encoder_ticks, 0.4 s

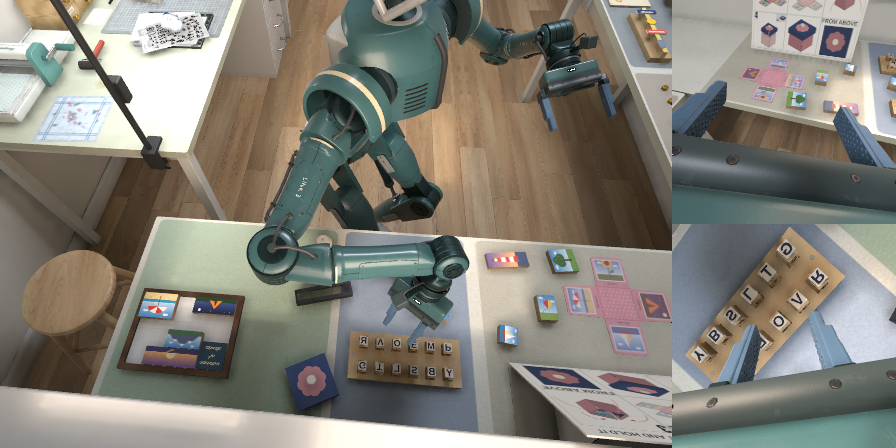R joints 56 78 -65 120 -119 107 134, 351 -449 89, -5 -47 -88, -99 10 1, 50. L joints 23 44 -11 138 -121 63 -5, 446 131 254, 68 -65 -34, -73 -64 -22, 110. Torso joints 307. Base. Camera 389 -701 907, -31 40 -86, 81 58 -2
2690,2940,1308,3412,689,3263,3572,50,2307,2544,1923,3614,670,2761,1988,110,307,0,0,2048

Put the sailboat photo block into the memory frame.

2810,2720,1194,3304,585,3328,3512,50,2309,2544,1924,3613,672,2762,1988,110,306,0,0,2048
